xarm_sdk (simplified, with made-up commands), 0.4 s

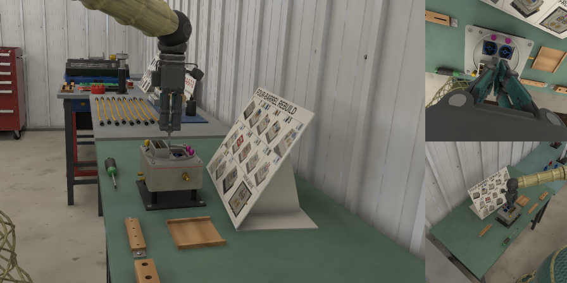R 681 96 189, 0 -1 -100, 45 -89 1, 3. Base. Camera 1010 -857 413, -21 94 -26, 97 24 6
arm.set_servo_cartesian([680.8, 96.0, 189.4, 179.7, 0.3, 26.7])
arm.set_gripper_position(26)
base.move(0.0, 0.0, 0.0)

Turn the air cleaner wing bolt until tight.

arm.set_servo_cartesian([679.1, 96.5, 189.2, 179.8, 0.4, 24.7])
arm.set_gripper_position(254)
